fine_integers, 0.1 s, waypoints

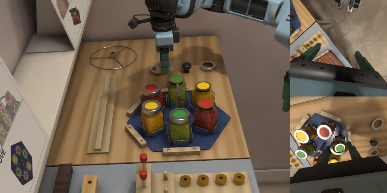R 365 -538 145, 0 -1 -100, -63 -77 1, 53. L 431 -32 252, 0 0 -100, 0 100 0, 110. Base. Camera 1119 285 805, -52 -64 -57, -74 66 -6
36486,-53823,14477,29520,-10564,33,5323,43082,-3185,25207,-27,31399,-9,11000,0,0,0

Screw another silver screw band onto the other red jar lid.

37058,-39907,15089,30999,4994,-67,4367,43091,-3181,25208,-27,31396,-16,11000,-12,1,3
